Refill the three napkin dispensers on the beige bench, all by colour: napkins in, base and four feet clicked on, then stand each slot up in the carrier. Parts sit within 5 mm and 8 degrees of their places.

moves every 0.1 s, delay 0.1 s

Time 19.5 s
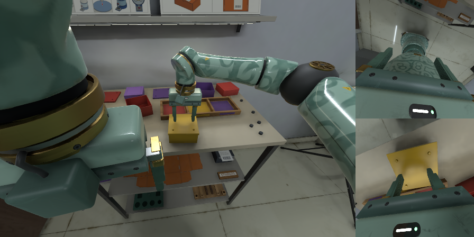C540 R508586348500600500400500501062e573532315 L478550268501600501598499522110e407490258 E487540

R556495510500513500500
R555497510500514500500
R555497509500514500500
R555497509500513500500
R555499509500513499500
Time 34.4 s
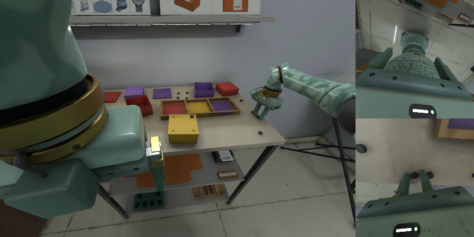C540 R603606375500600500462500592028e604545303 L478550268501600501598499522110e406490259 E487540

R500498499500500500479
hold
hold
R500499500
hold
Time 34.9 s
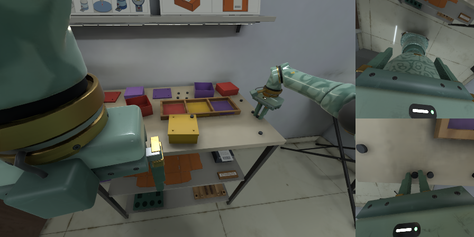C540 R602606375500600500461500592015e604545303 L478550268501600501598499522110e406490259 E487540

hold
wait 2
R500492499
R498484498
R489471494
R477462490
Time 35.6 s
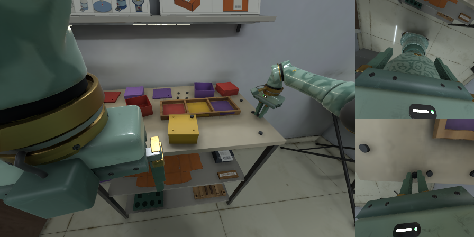C540 R602603375500600500462500592015e605543303 L478550268501600501598499522110e406490258 E487540

R465463485
R458471481
R453479479
R451484478
R449489478
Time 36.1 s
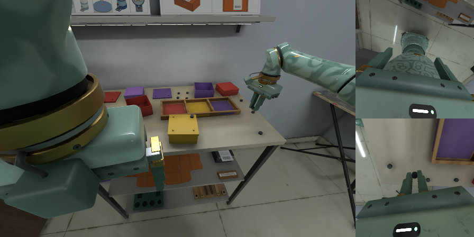C540 R585587368500600500462500592015e609536300 L478550268501600501598499522110e406490259 E487540

R448492477499499500500
R447495477
R447497477
R448500477
R448501477
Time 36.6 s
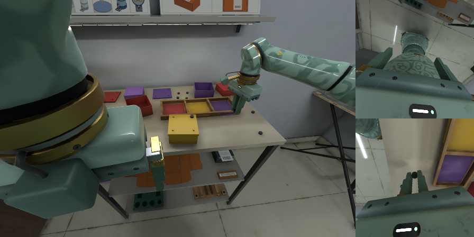C540 R558583356501600500461500592015e605535302 L478550268501600501598499522110e407490259 E487540

R448501478
R449502478
R449503477
R450504478
R454506480
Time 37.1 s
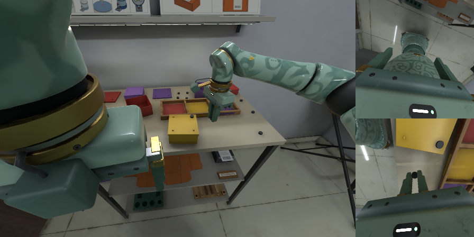C540 R531584345500600500461500592015e593536309 L478550268501600501598499522110e407490259 E487540

R461508483e472510511
R477506489
R492502496
hold
hold
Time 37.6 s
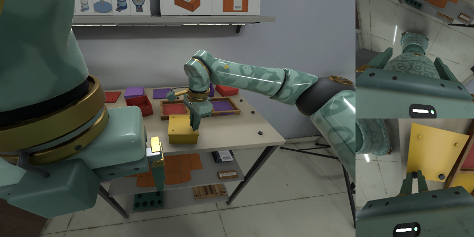C540 R515587338500600500461500592015e583539314 L478551268501600501598499522110e407490259 E487540

R500502498
R499505497500502500500
R500506498500507500500
R500505499500513500500
R500503499501516499500
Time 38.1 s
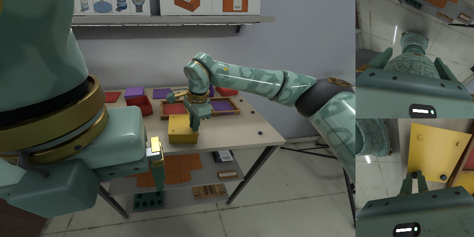C540 R515589338500600500465500594015e583541314 L478551268501600501598499522110e406490259 E487540

R500503499501517499500
R500504500500517500500
R500505500500516501500
R500504500500510500500
R500505500
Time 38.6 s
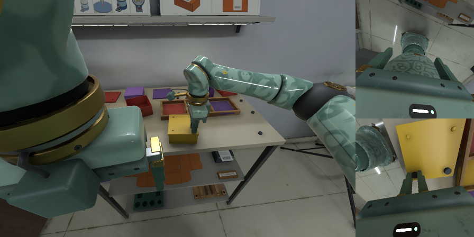C540 R515590338500600500494500600015e583543314 L478551268501600501598499522110e406490259 E487540

R501507500
R501509500
R501510500
R500511500
hold
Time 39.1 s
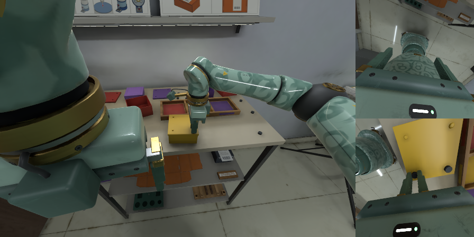C540 R515591338500600501497499600015e583544315 L478551268501600501598499522110e406491259 E487540

hold
R500506500
R500503500
R500502500
R500502500500500500519
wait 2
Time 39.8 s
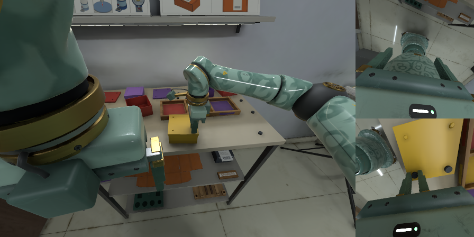C540 R515591337500600500497500600032e583543314 L478551268501600501598499522110e406490259 E487540

hold
R501498500
R501488500
R503479500500500500528
R520483501500502500500
R539493504500504500500
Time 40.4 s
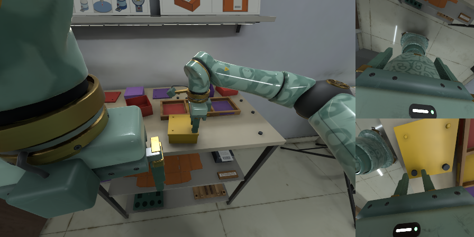C540 R516587338500600500497500600042e583541314 L478551268501600501598499522110e406490259 E487540

R550499506500506500500
R551500506500506500500
R550499505500506500500
R550499505500506500500e534503478
R551500506500506500500
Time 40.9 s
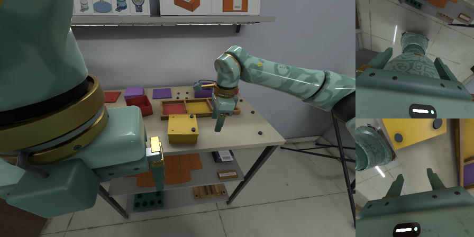C540 R539585340500600500506500600062e601540305 L478551268501600501598499522110e406490259 E487540

R551501506500506500500
R550502506500506499500
R550503505500506499500
R550505505500506499500
R549508506500506500500
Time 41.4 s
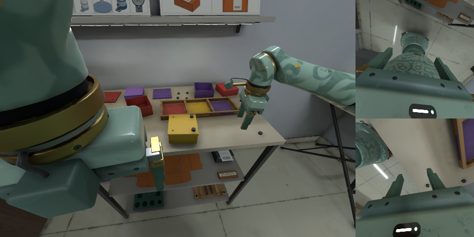C540 R565586343500600500517500598062e616540293 L478551268501600501598499522110e406490259 E487540

R548512506500506500500
R545517505500506500500
R536521504500505499500
R525523503500504499500
R512515501
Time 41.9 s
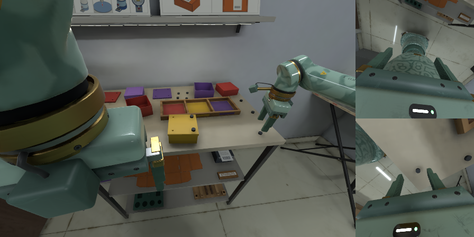C540 R589593346500600500528500596062e624543284 L478551268501600501598499522110e406490259 E487540

R504505500
hold
hold
R499511500500501500466
R498522500
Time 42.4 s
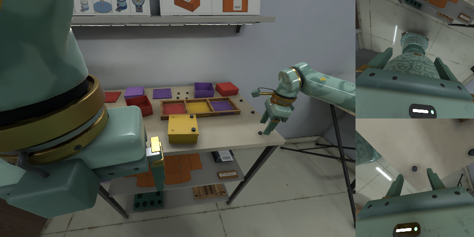C540 R592597347500600500529500596062e625544283 L478551268501600501598499522110e406490259 E487540

R498522500
R499515500
R500509499
R500505499
R500502499
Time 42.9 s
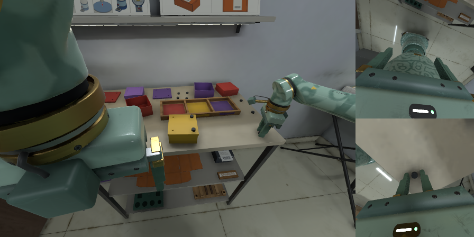C540 R592606347500600500530500595028e624546283 L478551268501600501598499522110e406490259 E487540

hold
hold
R500500500
R499498500500500500479
R499497500
hold
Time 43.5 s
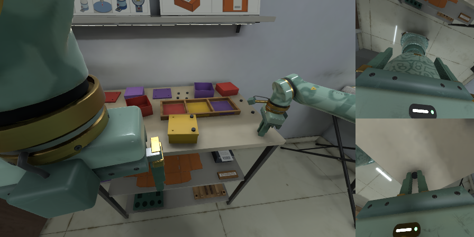C540 R591606347501600500530500595015e624546283 L478551268501600501598499522110e406490259 E487540

hold
hold
hold
R500493499
R498484499
R488471498
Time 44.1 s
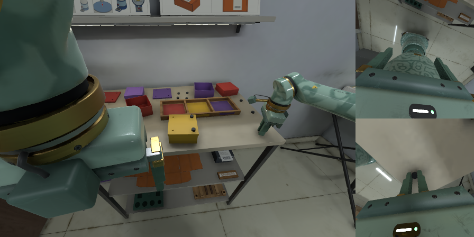C540 R591604347500600500530500595015e624546283 L478551268501600501598499522110e406490259 E487540

R475462497
R461463496
R452470494
R448479494
R446484494
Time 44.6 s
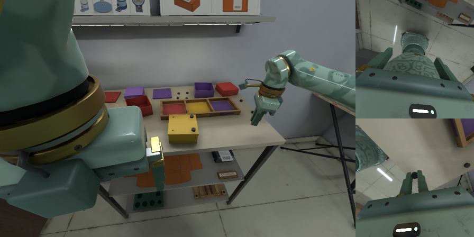C540 R574587345501600501530499595015e620542289 L478551268501600501598499522110e406490259 E487540

R444489494
R443492494
R444495494
R444497494
R443499493
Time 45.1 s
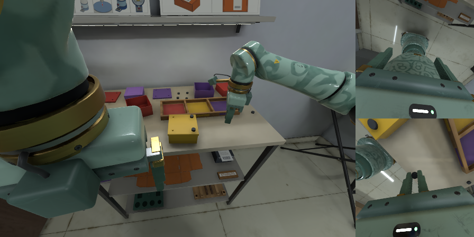C540 R545583342501600500530500595015e606540302 L478551268501600501598499522110e406490259 E487540

R443500494
R443501494
R444502494
R444503494
R445504494
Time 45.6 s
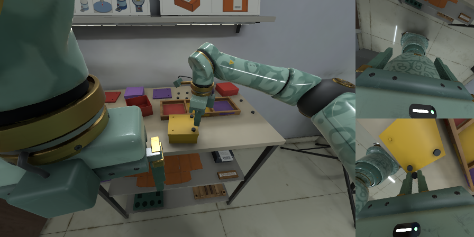C540 R516584339501600500530500595015e584540313 L478551268501600501598499522110e407490259 E487540

R449506494
R457508495
R475506497
R491502499
hold
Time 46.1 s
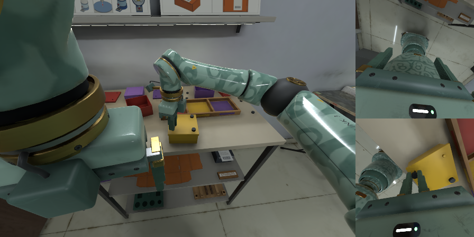C540 R495587337500600500530500595015e564542317 L478551268501600501598499522110e407490259 E487540

hold
hold
hold
R501505500
R500509501
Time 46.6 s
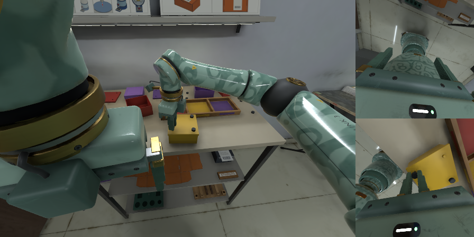C540 R495587337500600500530500595015e563542317 L478551268501600501598499522110e406490259 E487540

R500509501500506500500
R500505501500513500500
R500503500500517500500
R500503500500517500500
R500504500500517500500e499510500
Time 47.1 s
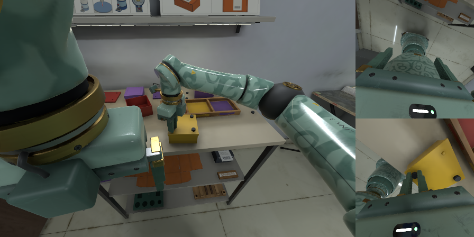C540 R495590338500600500547500588015e563545318 L478551268501600501598499522110e406490259 E487540

R500506500500516500500
R500507500500510500500
R500506500
R500506501
R500508501
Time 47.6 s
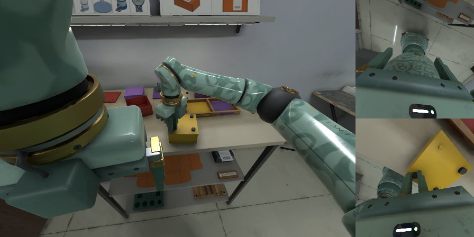C540 R495591338500600500562500579015e563548318 L478550268501600501598499522110e406490259 E487540

R500510501
R500511501
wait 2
R500507501
R500503501
R500502500
R500502500500500500519
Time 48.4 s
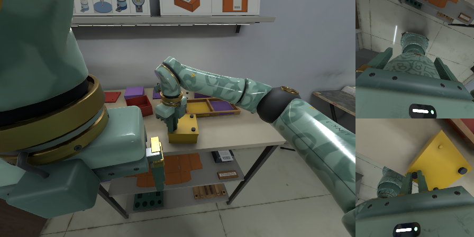C540 R495591338500600500562500579015e563547318 L478551268501600501598499522110e406490259 E487540

hold
hold
hold
hold
hold
R501500500
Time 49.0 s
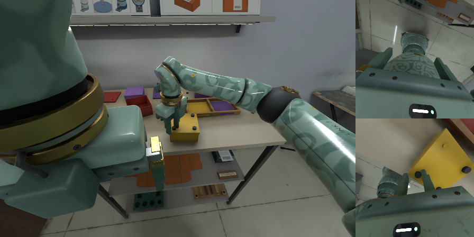C540 R495591338500600500562500578034e563547318 L478550268501600501598499522110e406490259 E487540

R501490500
R504479499
R518475496
R534479493
R545486492
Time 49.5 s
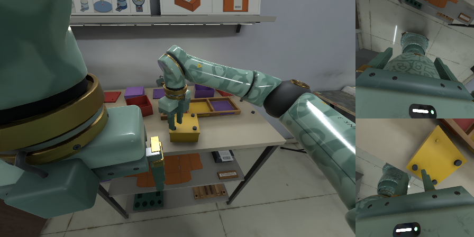C540 R500583337500600500562500579034e566543317 L478550268501600501598499522110e407490259 E487540

R548491491
R549495491
R550497491e545502484
R550498490e544503481
R550499490
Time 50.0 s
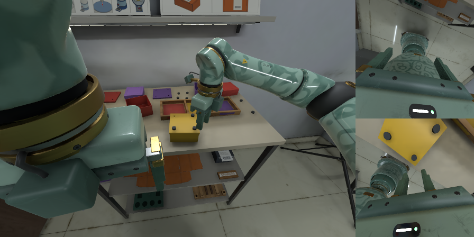C540 R524580333499600501562500579034e589541312 L478551268501600501598499522110e406490259 E487540

R549500490
R549500491
R549500491
R548499491
R543500492
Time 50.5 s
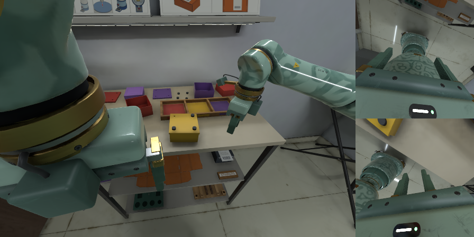C540 R550580328500600500562500579034e611542298 L478551268501600501598499522110e406490259 E487540

R534500493
R520500496
hold
hold
hold
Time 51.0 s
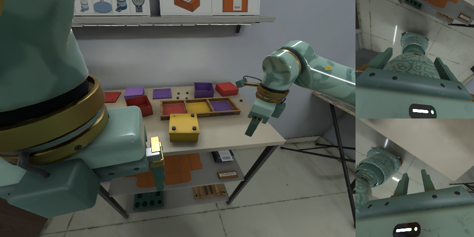C540 R562580326500600500562500579034e621541288 L478551268501600501598499522110e406490259 E487540

B501499503
B504496511
B508491522
B513486535
B517481546
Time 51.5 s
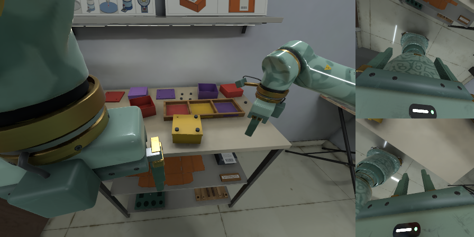C540 R562580326500600500562500579034e621541286 L478551268501600501598499522110e407490260 E487540

B521478555
B524475562
B526473568
B528472572
B528472573
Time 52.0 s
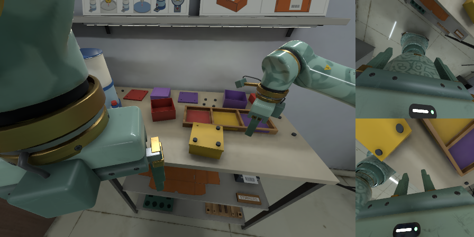C540 R561580326500600500562500579034e621541283 L478551268501600501598499522110e407490260 E487540

B528472572
B526473569
B524475564
R500499499 B521478556
B518482547
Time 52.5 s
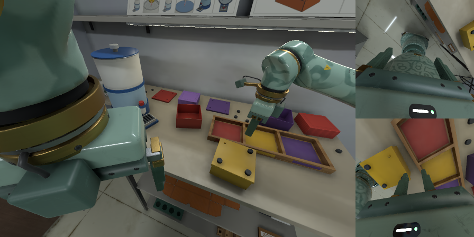C540 R561580326500600500562500579034e621541284 L478551268501600501598499522110e406490259 E487540

B514486537
B509490525
B504494512
hold
hold
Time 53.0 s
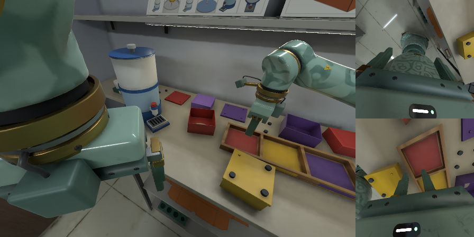C540 R561580326500600500562500579034e620541288 L478551268501600501598499522110e406490259 E487540

hold
hold
hold
hold
E496501
E476503
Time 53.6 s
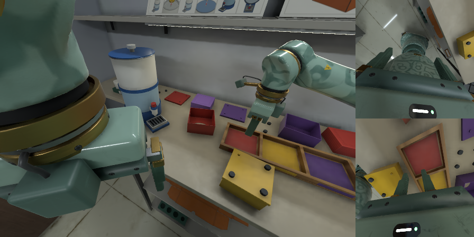C540 R561580326500600500562500579034e620541288 L478551268501600501598499522110e406490259 E487540

E448506
E423509
E417510
E434508
hold
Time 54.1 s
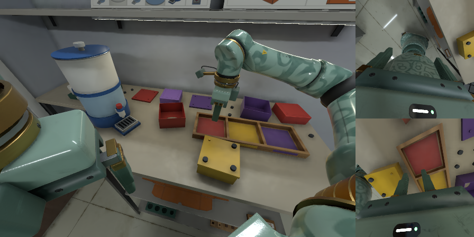C542 R530579340500600500536500593034e598540321 L467550260500600501587499550110e402490231 E470542

hold
hold
hold
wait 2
R503500501500500500540
R519504508500498497540
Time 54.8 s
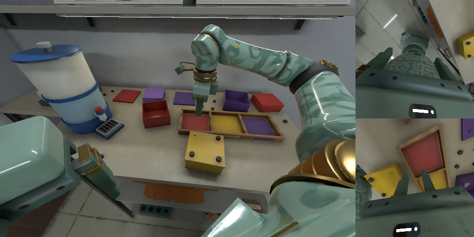C543 R520579343500600500527500596034e589540330 L465550257500600501582499558110e402489221 E465543

R536508517499497494540
R546507522499496493536
R548503523499496493500
R549500523499496492500
R549500523499496492500
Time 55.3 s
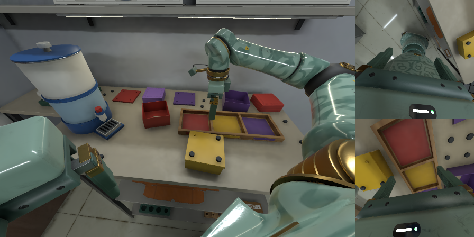C543 R537582351509600499522499598110e598540325 L465550257500600501582499558110e402489221 E465543

R549500523500496492500
R549499524500496492500
R548498524499496492500
R548499524499496492500
R548499523500496492500
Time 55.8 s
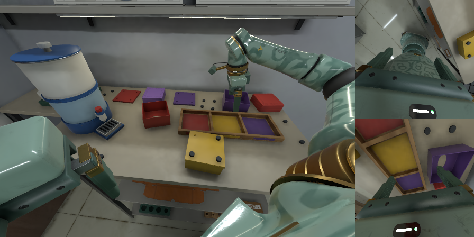C543 R562582363522597498515499599110e605540319 L465550257500600501582499558110e402489221 E465543

R549499523500496492500
R549498524500496492500
R549498524500496492500
R548499524500496492500
R548500524500496492500
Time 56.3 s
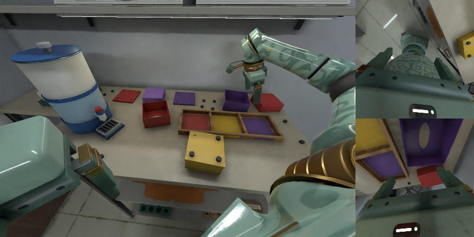C543 R587581375535594498508499600110e607540316 L465550257500600501582499558110e402489221 E465543

R548504524500496492500
R546509523500496492500
R539517520500496492500
R529520515500496494500
R516514509500497496500e498500503
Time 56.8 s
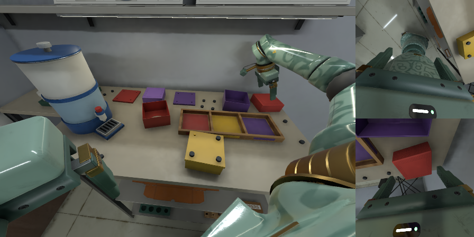C543 R611586387547588499501500600110e605540318 L465550257500600501582499558110e402489221 E465543

R505505503e500497501
hold
R499499500501500500500
R500500500
hold
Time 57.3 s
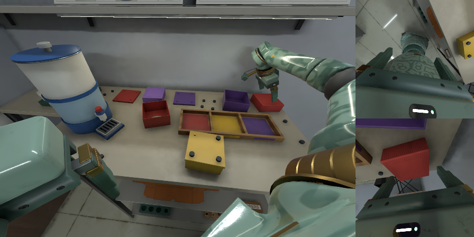C543 R615589389550587501499500600110e605540319 L465550257500600501582499558110e402489221 E465543

R501500499
R506506494500499500500
R510512489
R509514491500499500500
R504512496
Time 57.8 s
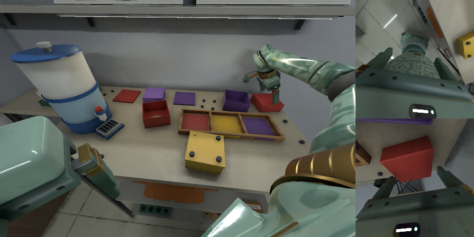C543 R617592387550587501498500600110e607541316 L465550257500600501582499558110e402489221 E465543

R501509499
R500503500
hold
hold
R500500500500500500488
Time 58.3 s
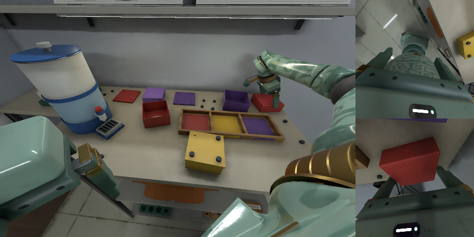C543 R618596386550587501497500600110e608542316 L465550257500600501582499558110e402489221 E465543

hold
hold
hold
hold
hold
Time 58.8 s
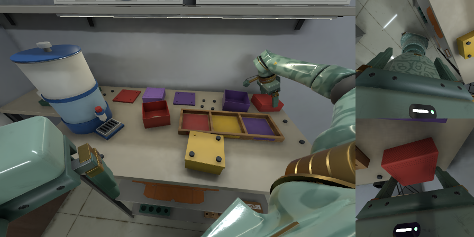C543 R618596386550587502497500600100e608542316 L465550257500600501582499558110e402489221 E465543

R500493499
R500486499
R498482499
R496481499
R495482499500499500500
R495482499
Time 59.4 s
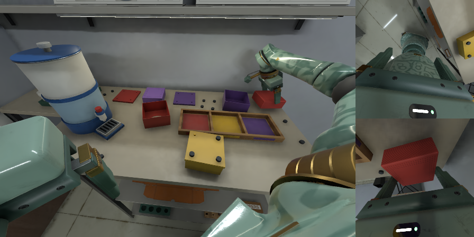C543 R617590386550587501497500600100e608541315 L465550257500600501582499558110e402489221 E465543

R495482499
R495481499
R484482497500499500500
R466482494500498500500
R451486492500498499500
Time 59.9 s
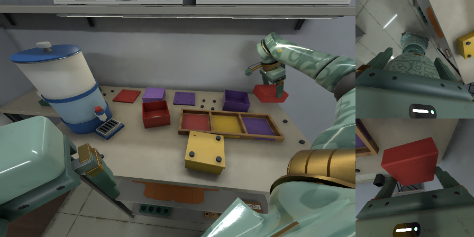C543 R613581385550587502496500600100e608538315 L465550257500600501582499558110e402489221 E465543

R445493491500498499500
R443499491500498500500
R442500491500498501500
R442500491500498501500
R441499491500498501500
